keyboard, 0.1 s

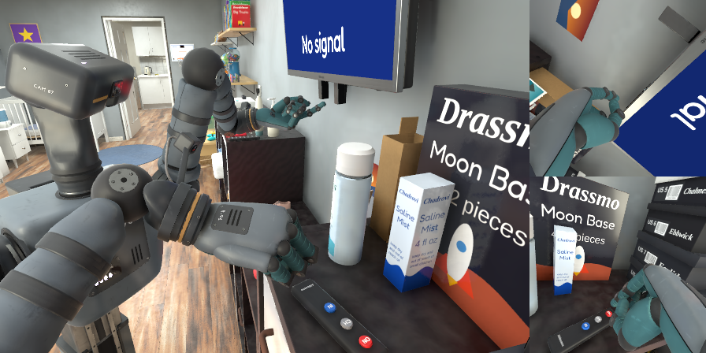R 38 250 317, 50 81 28, 84 -39 -38, 0, tips 21 44 91, 16 58 127, 6 43 82, -10 39 69, -22 38 60. L 99 99 783, 59 -76 -27, -80 -60 -6, 0, tips 33 -78 94, 29 -109 122, 5 -41 64, -10 -37 58, -22 -37 54. Camera 392, 0 39 92, 100 1 0

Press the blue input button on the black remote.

R> z72 thumb -1 -18 2 index 2 10 -2 middle 0 22 10 ring -1 27 16 little -3 22 18
